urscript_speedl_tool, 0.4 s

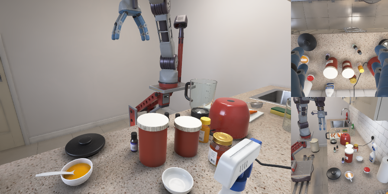R -63 -60 712, 0 100 0, 85 0 53, 126, tips 18 -74 147, 18 74 147, -18 74 147, -18 -74 147. Base. Camera 366, 0 29 96, 100 1 0

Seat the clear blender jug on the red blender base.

speedl(in_tool([0.000, 0.000, 0.000, 0.00, 0.00, 0.00]), a=5)
rq_move(0)
set_thumb([0.000, 0.000, 0.000])
set_index([0.000, 0.000, 0.000])
set_middle([0.000, 0.000, 0.000])
set_ring([0.000, 0.000, 0.000])
set_base([0.000, 0.206, -0.004])
